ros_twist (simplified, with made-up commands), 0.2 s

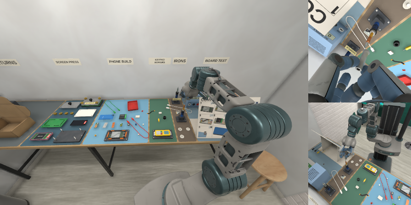R 507 -282 1076, 48 -20 -85, 40 92 1, 9, tips 0 -13 158, -23 0 98, 0 15 158, -41 0 157. Camera 22 134 1499, 73 -26 -63, -33 -94 0

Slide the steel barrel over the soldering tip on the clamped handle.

twist: {linear: {x: 0.018, y: -0.014, z: -0.091}, angular: {x: -0.01, y: 0.01, z: -0.09}}
gripper: {position: 0.000}
thumb: {thumb_x: 0.000, thumb_y: 0.000, thumb_z: 0.000}
index: {index_x: 0.000, index_y: 0.000, index_z: 0.000}
middle: {middle_x: 0.000, middle_y: 0.000, middle_z: 0.000}
ring: {ring_x: 0.000, ring_y: 0.000, ring_z: 0.000}
